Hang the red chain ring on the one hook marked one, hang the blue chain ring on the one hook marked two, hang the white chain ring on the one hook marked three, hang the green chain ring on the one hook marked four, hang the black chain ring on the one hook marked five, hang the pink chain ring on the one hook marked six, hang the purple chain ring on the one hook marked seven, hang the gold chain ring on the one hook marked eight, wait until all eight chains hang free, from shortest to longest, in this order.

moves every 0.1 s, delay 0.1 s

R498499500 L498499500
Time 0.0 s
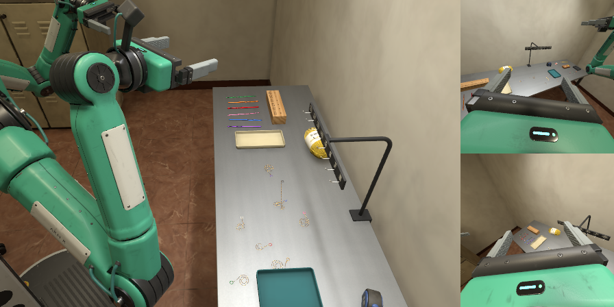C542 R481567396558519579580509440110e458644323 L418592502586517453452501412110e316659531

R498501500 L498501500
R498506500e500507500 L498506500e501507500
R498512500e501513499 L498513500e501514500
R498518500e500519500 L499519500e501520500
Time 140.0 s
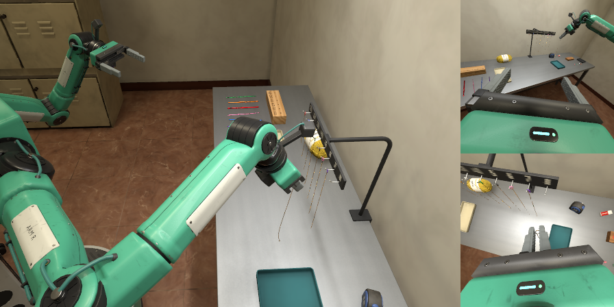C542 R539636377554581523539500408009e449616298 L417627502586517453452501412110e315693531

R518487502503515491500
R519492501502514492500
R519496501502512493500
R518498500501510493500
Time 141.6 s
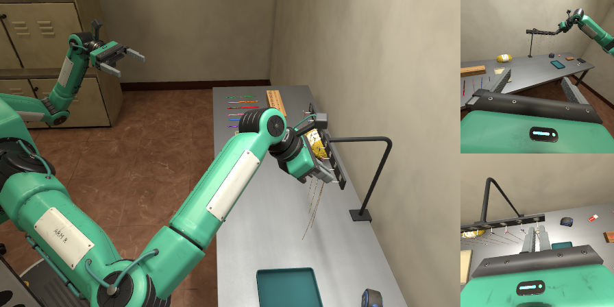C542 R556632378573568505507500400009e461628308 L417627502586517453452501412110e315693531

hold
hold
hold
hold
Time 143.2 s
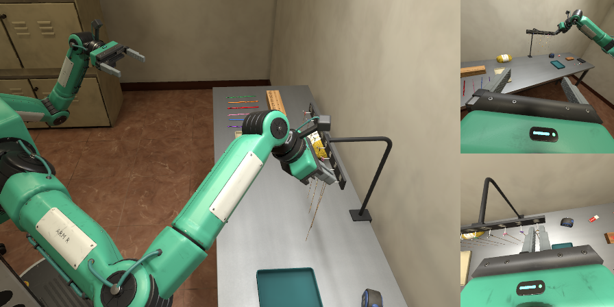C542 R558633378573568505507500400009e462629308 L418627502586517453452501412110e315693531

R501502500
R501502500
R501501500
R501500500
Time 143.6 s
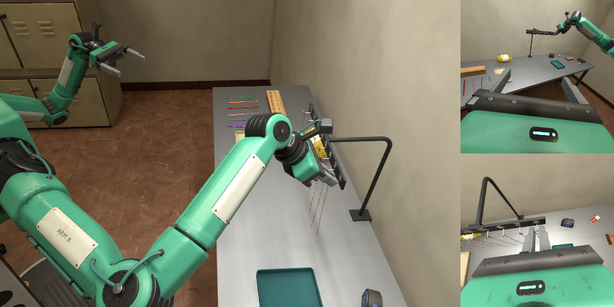C542 R559635378573568505507500400009e462630309 L417627502586517453452501412110e315693531

hold
hold
hold
hold
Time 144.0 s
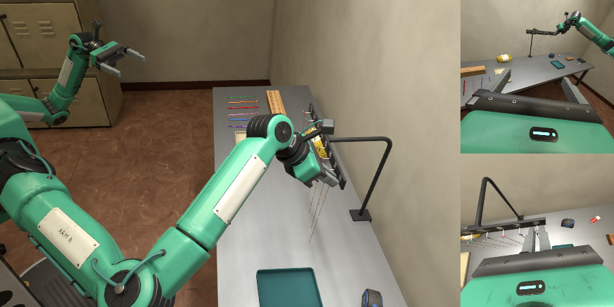C542 R560635378573568505507500400009e462630309 L418627502586517453452501412110e315693531

hold
hold
hold
hold
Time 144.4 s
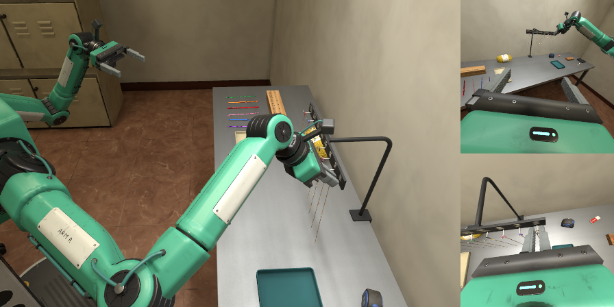C542 R560635378573568505507500400009e462630309 L418627502586517453452501412110e315693531

hold
hold
hold
hold
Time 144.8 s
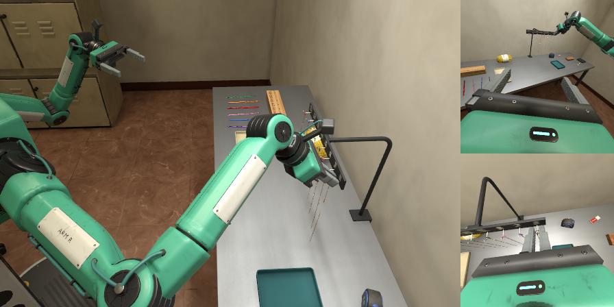C542 R560635378573568505507500400009e462630309 L417627502586517453452501412110e315693531

hold
hold
hold
hold
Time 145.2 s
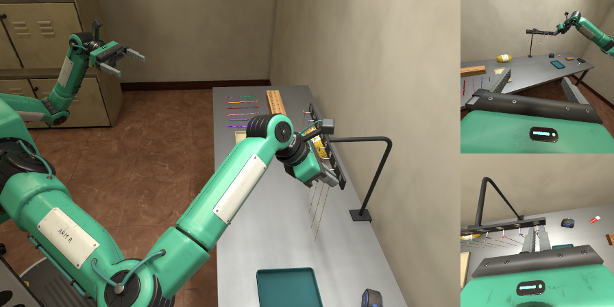C542 R560635378573568505507500400009e462630309 L417627502586517453452501412110e315693531

R498499500500500500516
hold
hold
hold
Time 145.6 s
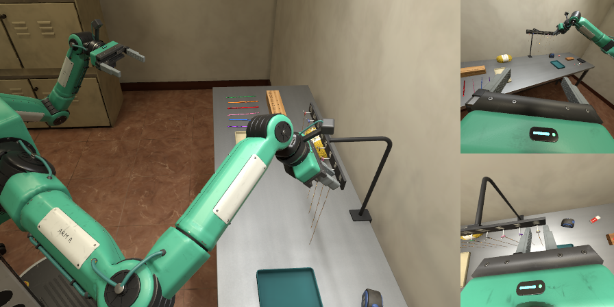C542 R559635378573568505507500400025e462630309 L417627502586517453452501412110e315693531

hold
hold
hold
hold
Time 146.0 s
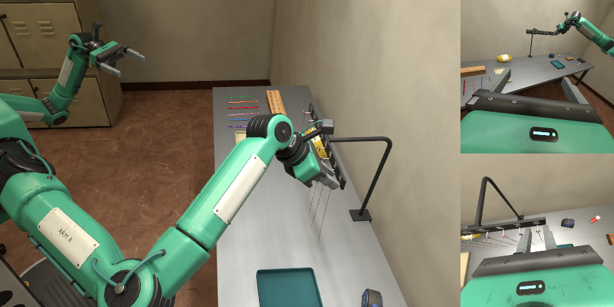C542 R559635378573568505507500400025e462630309 L417627502586517453452501412110e315693531

hold
hold
R496497499500500500509
R493496499500500501500
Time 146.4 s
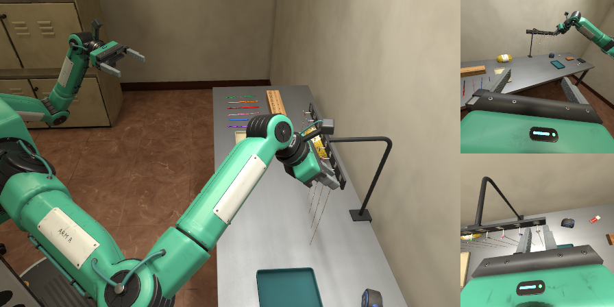C542 R559635378573568505507500400025e462630309 L418627502586517453452501412110e315693531

R486493499500500503500
R479491499500500505500
R471490499499500507500
R463490498499500509500
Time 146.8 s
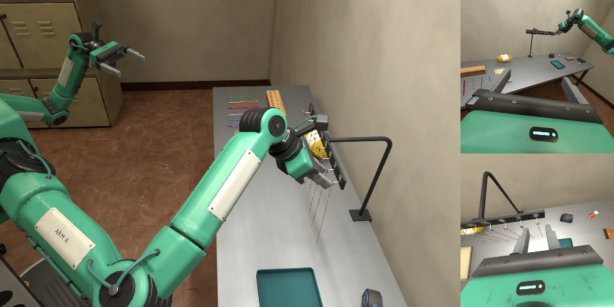C542 R553633378569572505507500400034e461629308 L418627502586517453452501412110e315693531

R458489498500500507500
R457489498500500505500
R459490498
R465492498
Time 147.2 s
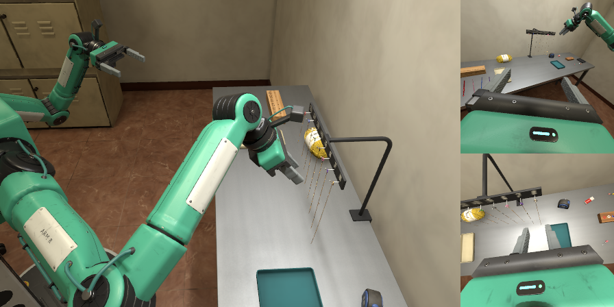C542 R535629377562578505507500400034e456622303 L417627502586517453452501412110e315693531

R475494499
R484496500
R492498500
hold
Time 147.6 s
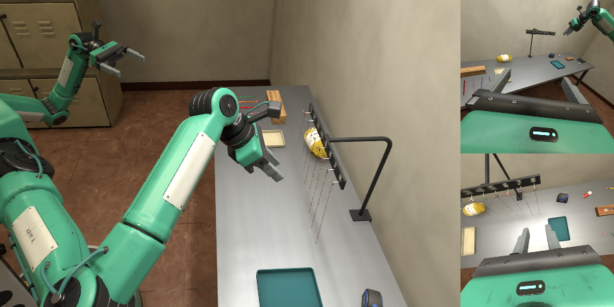C542 R526627377562578504507500400034e450617299 L417627502586517453452501412110e315693531

hold
hold
hold
hold
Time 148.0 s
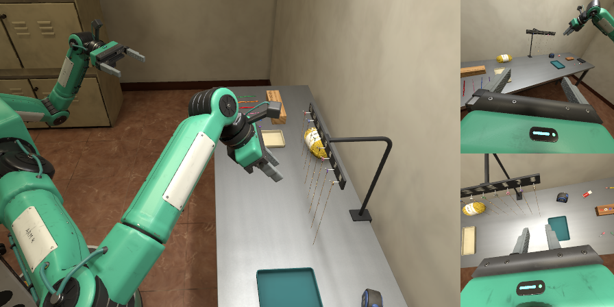C542 R526627377562579505507500400034e450617298 L418627502586517453452501412110e315693531

hold
hold
hold
hold
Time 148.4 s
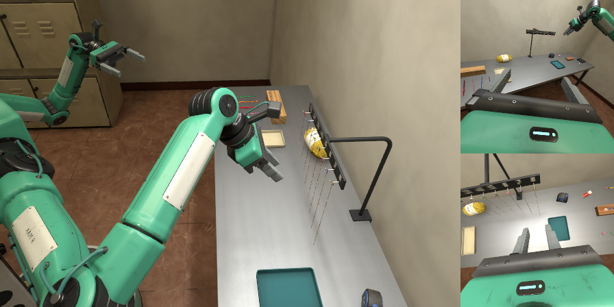C542 R526627377562579505507500400034e450617298 L418627502586517453452501412110e315693531

hold
hold
hold
hold
